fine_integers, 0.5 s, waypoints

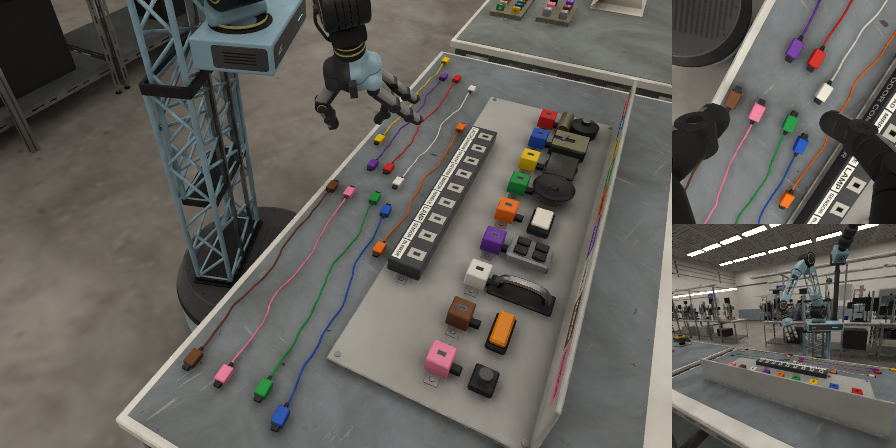R 404 -267 190, 9 27 -96, 98 17 13, 75, tips 0 -58 176, 30 121 160, 0 40 178, -30 121 160. Base. Camera 528 -1200 773, -13 71 -69, 98 18 0
40353,-26677,18951,-19209,-23173,-4006,7472,0,-5753,17605,3034,12099,16030,0,4050,17803,-3034,12100,16030,0,0,0

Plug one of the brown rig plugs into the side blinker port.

34897,-30351,9777,-23199,-17284,-4553,4324,0,-3748,17611,3034,12577,15564,0,2623,17805,-3034,12577,15564,-1,0,-2
